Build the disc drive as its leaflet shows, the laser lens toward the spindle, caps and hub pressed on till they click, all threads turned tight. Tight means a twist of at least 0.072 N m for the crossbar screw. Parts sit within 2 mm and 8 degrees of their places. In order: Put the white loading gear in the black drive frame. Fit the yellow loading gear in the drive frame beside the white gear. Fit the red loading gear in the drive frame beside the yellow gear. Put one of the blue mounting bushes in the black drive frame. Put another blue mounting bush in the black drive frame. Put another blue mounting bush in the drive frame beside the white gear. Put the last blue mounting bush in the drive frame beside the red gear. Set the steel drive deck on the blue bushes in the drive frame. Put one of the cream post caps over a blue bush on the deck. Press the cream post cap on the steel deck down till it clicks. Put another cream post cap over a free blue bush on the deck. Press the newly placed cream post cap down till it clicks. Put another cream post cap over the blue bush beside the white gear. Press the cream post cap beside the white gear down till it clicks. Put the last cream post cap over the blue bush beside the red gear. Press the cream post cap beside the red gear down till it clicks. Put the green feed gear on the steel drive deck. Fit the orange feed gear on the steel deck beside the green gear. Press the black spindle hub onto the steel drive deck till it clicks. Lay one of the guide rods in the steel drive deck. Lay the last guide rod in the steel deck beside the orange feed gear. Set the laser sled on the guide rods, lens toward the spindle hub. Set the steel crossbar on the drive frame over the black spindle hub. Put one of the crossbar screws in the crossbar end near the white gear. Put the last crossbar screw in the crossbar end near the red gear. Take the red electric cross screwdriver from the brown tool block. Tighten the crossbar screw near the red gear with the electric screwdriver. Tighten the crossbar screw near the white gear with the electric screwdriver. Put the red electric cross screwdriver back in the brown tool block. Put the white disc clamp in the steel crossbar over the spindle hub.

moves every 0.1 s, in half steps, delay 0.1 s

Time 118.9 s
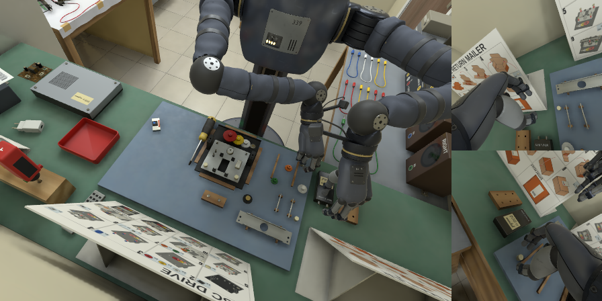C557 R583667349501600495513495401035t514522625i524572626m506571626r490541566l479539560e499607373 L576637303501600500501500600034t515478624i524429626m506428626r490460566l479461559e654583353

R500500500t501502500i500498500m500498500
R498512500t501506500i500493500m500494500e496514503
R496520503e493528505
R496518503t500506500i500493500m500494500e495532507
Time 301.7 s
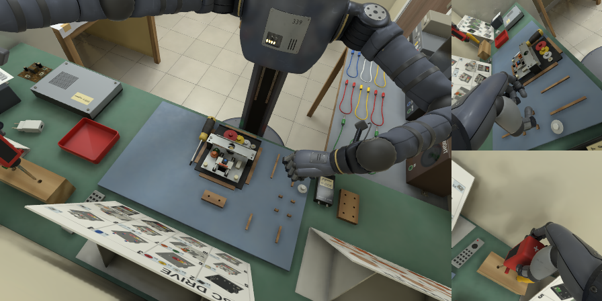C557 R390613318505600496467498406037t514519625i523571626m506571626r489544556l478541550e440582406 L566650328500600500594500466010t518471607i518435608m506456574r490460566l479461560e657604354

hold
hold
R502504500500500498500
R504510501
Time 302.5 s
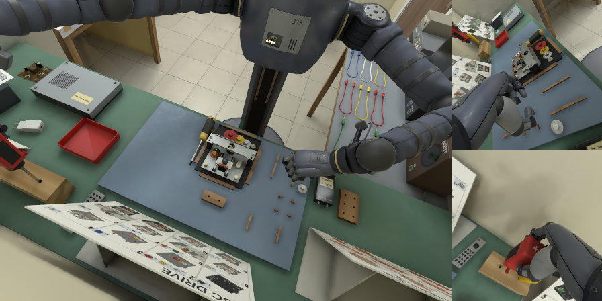C557 R390616318506600496467498406037t514519625i523571626m506571626r489544556l478541550e438584407 L566650328500600500594500466010t518471607i518435608m506456574r490460566l479461560e657604354

R500548500t502517496i499490497
R500552500
R500546500
R502534502
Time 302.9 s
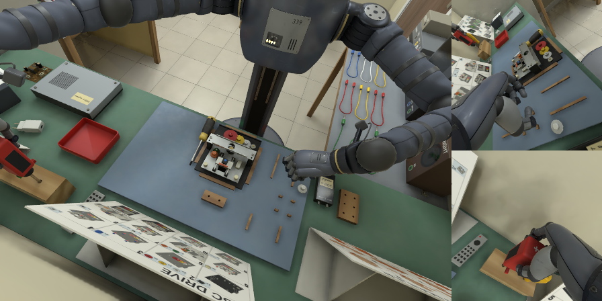C557 R390625318506600496467498406037t514519624i523571625m506571626r489544556l478541550e436590410 L566650328500600500594500466010t518471607i518435608m506456574r490460566l479461560e657604355

R504516501
hold
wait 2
Lt500503504i499496506m500500504
Lt500513514i500484515m499496522
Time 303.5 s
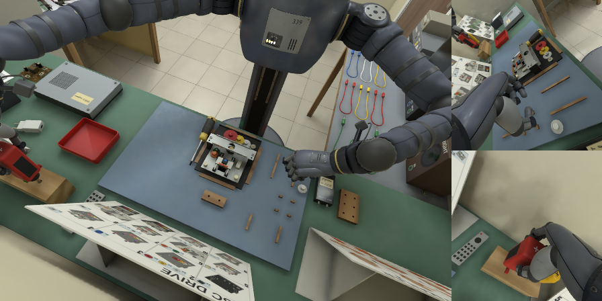C557 R390632318506600496467498406037t515519624i523571625m506571625r489544556l478541550e435593411 L566650328500600500594500466010t518471607i518435608m506456574r490460566l479461560e657604355

Lt500528517i501469516m498474543
Lt499533512i506466509m499448545
Lt499528503i505479502m500444527
Lt498515499i505491499m502464507
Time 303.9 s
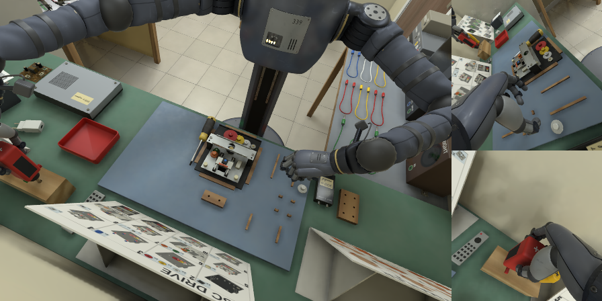C557 R390631318506600496467498406037t515519624i523571625m506571625r489544556l478541550e435593411 L566650328500600500594500466062t518497624i519404626m504434617r490460566l479461560e657604355

Lt498507499i502497499m502483500
hold
hold
hold
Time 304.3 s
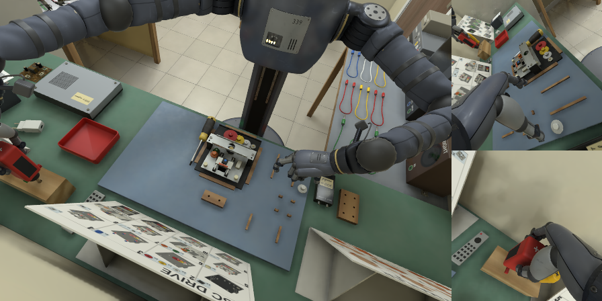C557 R390631318506600496467498406037t515519624i523571625m506571625r489544556l478541550e435593411 L566650328500600500594500466096t515512623i523396625m506395625r490460566l479461560e657604354

R500498502t502514498i499493499m500494498 L504502501t500496501i500503500m500504500
Rt500505500i500498500m500498500 L508504500t500488501i500511500m500511499
Rt500499500i500501500m500501500 L510506500t500484501m500511500
Rt500498500i500502500m500502500 L512506498t500487500i500507499m500512500
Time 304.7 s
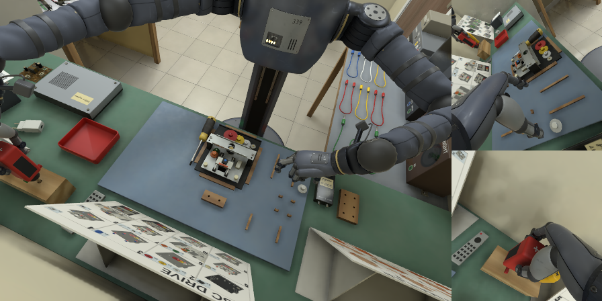C557 R390632318506600496467498406039t515518625i523571626m506571626r489544556l478541550e435593411 L567651328500600500594500466086t515504624i523405627m507402625r490460566l479461560e657604355

Rt500497500i500503500m500503500 L514508497500502502500t500488500i500508499m500513500
R500494500t500496500i500504500m500504500 L514510499t500486500i500511500m500512500
R500474500t500491500i500511500m500511500r500498503l501499503 L516512499500502502500t500486500i500511500m500512500
R500448500t500494500r500499503 L518512497t500488500i500512500m500512500
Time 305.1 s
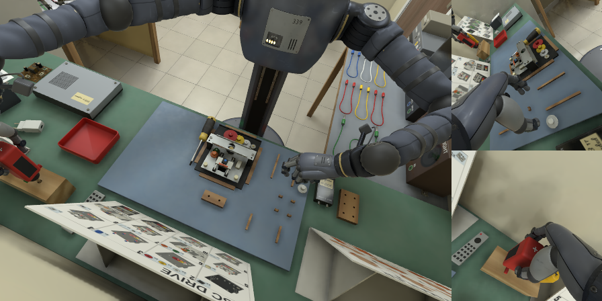C557 R390630318506600496467498406047t515514625i523575626m506575626r489543556l478541551e435592411 L570653328499600500594501465056t515487624i523416625m506416625r490460566l479461560e659605356

R500430502i501507500r500499505l501498506 L522514496500502502500t500501500i500501500m500501500
R505426503r500499503l500499503e511454494 L522516498t500497500i500503500m500502500r500500499l500500499
R509440515r501497504e493468518 L522518498502502502500t500499500i500504500m500503500r499500500l500500499
R514456530r501498504l501500502e473488548 L520518498503502504500t500496500l499500500
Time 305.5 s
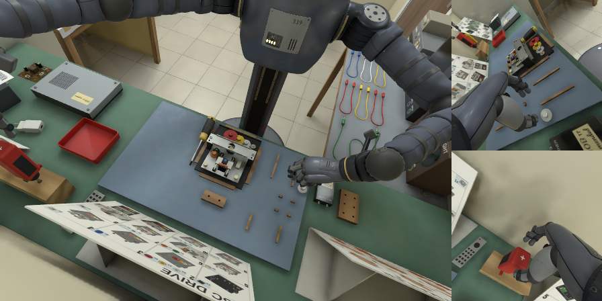C557 R391616319505600496467498406060t515509625i524584626m506584626r490542561l478539556e437585409 L574656327498600501593502464044t515482624i523422626m507422625r490460566l479461559e662607358

R522476549r500499504l501500502 L516516499t500497500i500505500m500505500r500500501l500500501
R530490563500500502500r500500502 L512514498t500495499m500502499r501500500l501500500
R539496576502500502500r500500502l500500502 L510514498500502500500t500499500m500502500l501500500
R546498583502500502500 L510514498500502502500t500495499i500503499m500503499r500500499l500500499
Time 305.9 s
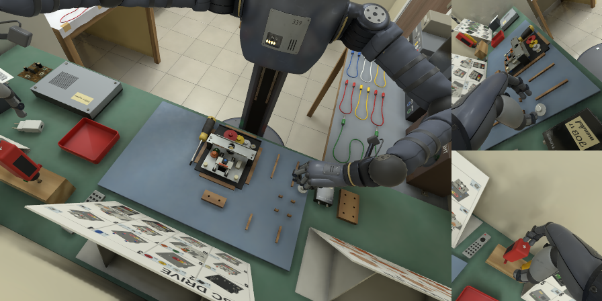C557 R396611330504600496467498406061t515509625i524584626m506584626r490540565l479539558e429585424 L577660326496600502593504463033t515477624i523428626m506428625r490460566l479461560e664609360

R549498586 L508516498t500501501i501500500m500500501r499500500l499500500
R548500589502500502500 L504514499t500501500l500500501
R548504589 L502512502l500500501
R548508589502500500500 L500510502l501500500
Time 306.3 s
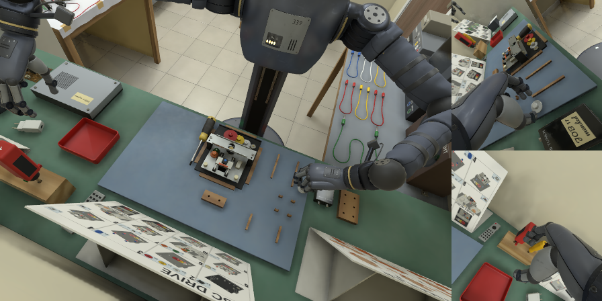C557 R407611349502600497466498406061t515509625i524584626m506584626r490540566l478539559e424588446 L579663326495600502592505462033t515477624i524429625m506429626r490460566l478461560e664610361

R544524581504500499500 L500508500
R538548570504500501500
R526572550
R515586528502500502500
